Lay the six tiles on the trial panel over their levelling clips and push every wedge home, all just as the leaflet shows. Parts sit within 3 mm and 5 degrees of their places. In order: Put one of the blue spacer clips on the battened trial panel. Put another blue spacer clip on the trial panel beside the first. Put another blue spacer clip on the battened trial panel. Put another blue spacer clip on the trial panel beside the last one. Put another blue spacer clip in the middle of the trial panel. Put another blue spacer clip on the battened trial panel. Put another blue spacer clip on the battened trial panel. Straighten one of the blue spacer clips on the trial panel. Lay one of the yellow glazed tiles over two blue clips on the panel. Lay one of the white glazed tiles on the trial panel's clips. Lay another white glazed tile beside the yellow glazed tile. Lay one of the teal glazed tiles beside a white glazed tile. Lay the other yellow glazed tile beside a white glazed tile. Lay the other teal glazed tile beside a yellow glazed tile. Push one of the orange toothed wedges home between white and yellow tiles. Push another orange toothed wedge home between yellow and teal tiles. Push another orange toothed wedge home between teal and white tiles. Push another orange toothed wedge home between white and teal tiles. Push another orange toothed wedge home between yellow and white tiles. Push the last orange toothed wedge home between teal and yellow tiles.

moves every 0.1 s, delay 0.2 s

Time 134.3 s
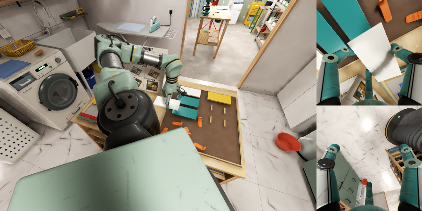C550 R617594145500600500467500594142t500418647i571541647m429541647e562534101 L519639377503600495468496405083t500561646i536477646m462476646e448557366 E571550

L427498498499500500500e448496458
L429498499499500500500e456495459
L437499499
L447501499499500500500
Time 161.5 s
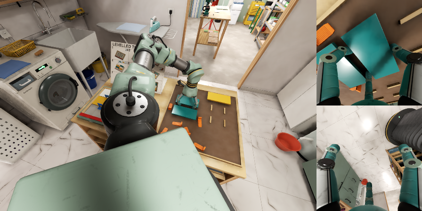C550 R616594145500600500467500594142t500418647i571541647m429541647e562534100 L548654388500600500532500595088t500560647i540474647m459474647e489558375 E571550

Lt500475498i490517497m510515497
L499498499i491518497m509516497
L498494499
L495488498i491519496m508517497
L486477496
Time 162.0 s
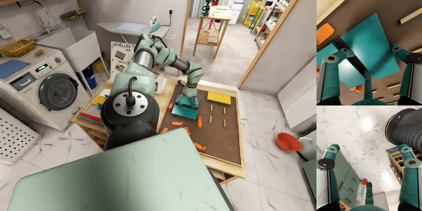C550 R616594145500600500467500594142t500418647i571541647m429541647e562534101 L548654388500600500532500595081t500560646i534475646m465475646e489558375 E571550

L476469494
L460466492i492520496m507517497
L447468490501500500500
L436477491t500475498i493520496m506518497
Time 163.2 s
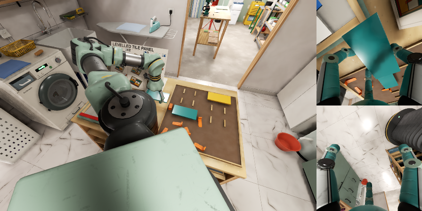C550 R617594145500600500467500594142t500418647i571541647m429541647e563534101 L497639385501600502532497595081t500561646i534477646m464476646e435556359 E571550

L431499515502499500500
L439499513
L449501511
L464505508501500500500e489503486
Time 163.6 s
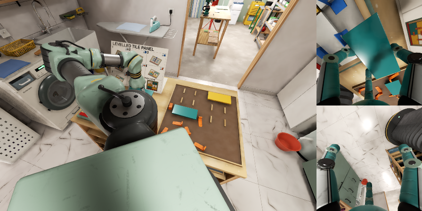C550 R617593146500600500467500594142t500418647i571541647m429541647e563533101 L471639390502600504531496595081t500561646i534477646m464477646e420554346 E571550

L476506505
L489504502
L495501501
hold
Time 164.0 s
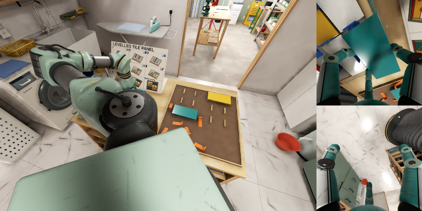C550 R617594145500600500467500594142t500418647i571541647m429541647e563534101 L456641393502600505531495595081t500561646i534477646m464477646e416554340 E571550

hold
hold
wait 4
L499505499
L498512499500501500500
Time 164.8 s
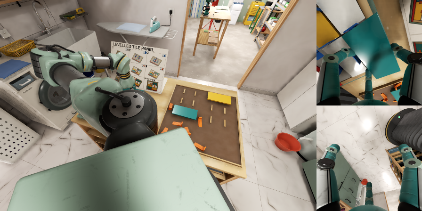C550 R617594145500600500467500594142t500418647i571541647m429541647e563534101 L455642394501600505531495595081t500561646i534477646m464477646e415555340 E571550

L497518500
L496519501
L497515500500500500500
L497510500
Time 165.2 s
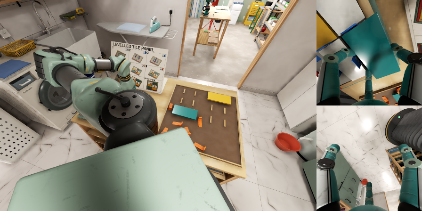C550 R617594146500600500467500594142t500418647i571541647m429541647e563534101 L455647394501600504532495595081t500561646i534477646m464477646e416556341 E571550

L498506499
L498504499500500500500t500480499i493511498m505509498
L499502499t500493501i499505500m501504500
Lt500501500i501500500m499500500
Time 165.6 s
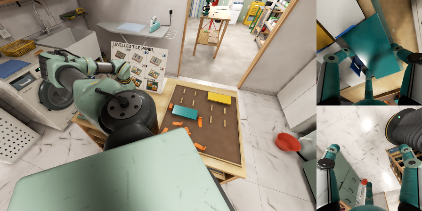C550 R617594145500600500467500594142t500418647i571541647m429541647e563534101 L454651394501600504532496595081t500562646i534477646m464477646e417559341 E571550

Lt500502500i502499500m498499500
Lt500502500i504499500m496498500
Lt500503500i505498500m495498500
Lt500508500i521491500m481491500
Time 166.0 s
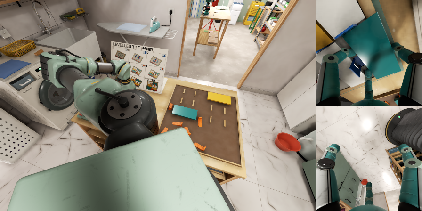C550 R617594146500600500467500594142t500418647i571541647m429541647e563534101 L454652394501600504532496595084t500565646i534476646m464476646e417559342 E571550

Li524490500m478490500
Lt500501500i524490499m478490499
Lt500495501i517494498m484493499
Lt500492501i507498499
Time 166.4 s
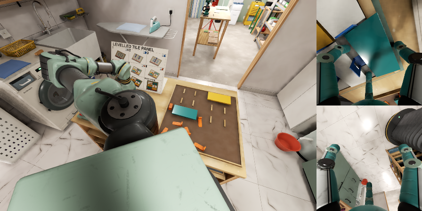C550 R617594146500600500467500594142t500418647i571541647m429541647e563534101 L454651394501600504532496595114t500572646i553468646m447469646e417559342 E571550

Lt500493501i502499500m496498500
Li498500500m499499500
Li496501501m501500501
Li494501501m503501501
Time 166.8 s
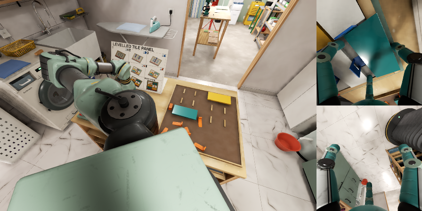C550 R617594145500600500467500594142t500418647i571541647m429541647e563534101 L454652394501600504532496595122t500564647i563466645m437465646e417559342 E571550

Lt500498500i494502501m505501501
Lt500498499i494502501m506502500
Li494502501m507502500
Li494502500m507502500
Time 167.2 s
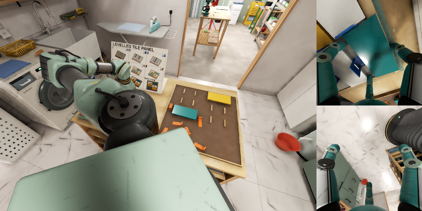C550 R617594146500600500467500594142t500418647i571541647m429541647e563534101 L454652394501600504532496595117t500563647i559467646m439466646e417559342 E571550

Li494502500m506502500
Li494502501m506502501
L500497502497500501500i496501501
L501492504492500502500
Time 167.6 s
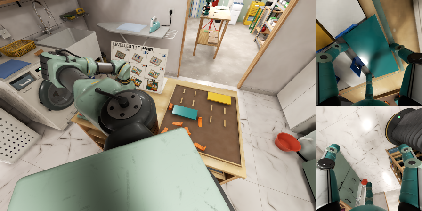C550 R617594146500600500467500594142t500418647i571541647m429541647e563534101 L454652394501600504532496595110t500562646i554468646m444468646e417559342 E571550

L501489503490499503500i499500500m501501500
L500490498491499503500t500501501i502500500m498500500
L498494493494500502500i503500500
L496497489
